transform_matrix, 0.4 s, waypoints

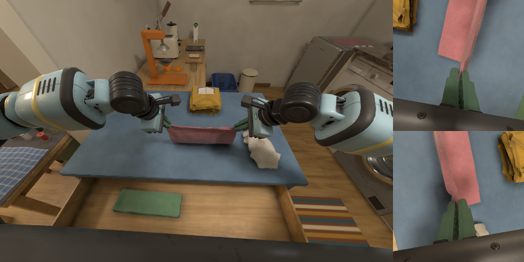R 527 -130 977, 39 41 -82, 91 -1 42, 3. L 526 129 981, 42 -21 -88, -90 -1 -43, 3. Base. Head 3 48. Camera 182 4 1333, 67 3 -74, 5 -100 0
right matrix: -0.166 0.906 0.390 0.527 0.910 -0.011 0.414 -0.130 0.379 0.424 -0.823 0.977; gripper: 0.003
left matrix: -0.084 -0.903 0.421 0.526 -0.978 -0.006 -0.207 0.129 0.190 -0.430 -0.883 0.981; gripper: 0.003
base: 0.000 0.000 0.000
head: 0.052 0.838

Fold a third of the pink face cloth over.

right matrix: -0.122 0.951 0.286 0.479 0.910 -0.009 0.415 -0.129 0.397 0.310 -0.864 0.923; gripper: 0.000
left matrix: -0.065 -0.950 0.304 0.480 -0.978 0.000 -0.210 0.129 0.199 -0.311 -0.929 0.926; gripper: 0.000
